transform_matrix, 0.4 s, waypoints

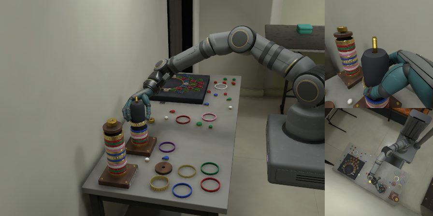R 610 26 128, -22 71 -67, 92 38 10, 51, tips 13 8 105, 18 68 105, 3 75 106. Base. Camera 262 980 709, 23 -85 -48, -97 -24 -4
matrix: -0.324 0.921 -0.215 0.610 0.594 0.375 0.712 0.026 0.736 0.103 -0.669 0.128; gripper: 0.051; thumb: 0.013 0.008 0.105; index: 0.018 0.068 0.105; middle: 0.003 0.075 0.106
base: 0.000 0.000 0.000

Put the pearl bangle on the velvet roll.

matrix: -0.324 0.921 -0.215 0.609 0.597 0.375 0.709 0.026 0.734 0.101 -0.671 0.109; gripper: 0.048; thumb: 0.013 0.007 0.105; index: 0.019 0.068 0.105; middle: 0.003 0.074 0.106
